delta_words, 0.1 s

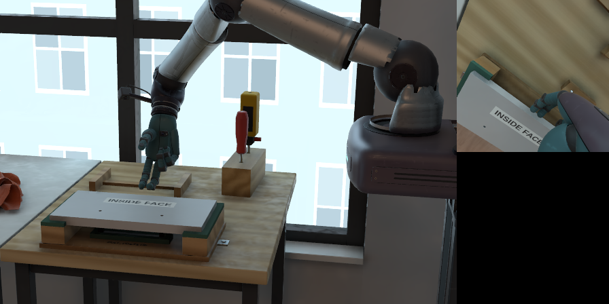R -172 473 1556, -16 24 -96, 4 97 24, 83, tips 16 -2 125, 24 96 125, 6 96 125, -10 40 66, -21 39 59. Base. Camera 596, 0 27 96, 100 -2 0

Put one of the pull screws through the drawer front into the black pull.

R right 1 cw 2 tipright 2 close 5t499506500i500493500m500494500r500500500l500500499 B500500500
